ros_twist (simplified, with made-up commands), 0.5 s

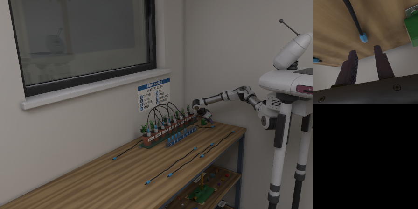R 835 -179 919, -8 -65 -76, 99 -13 1, 29. Base. Camera -434 1386 1660, 75 -60 -28, -63 -77 -3

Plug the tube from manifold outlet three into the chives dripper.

twist: {linear: {x: -0.004, y: -0.015, z: -0.025}, angular: {x: -0.03, y: -0.01, z: 0.02}}
gripper: {position: 0.029}
cmd_vel: {linear: {x: 0.000, y: 0.000}, angular: {z: 0.000}}
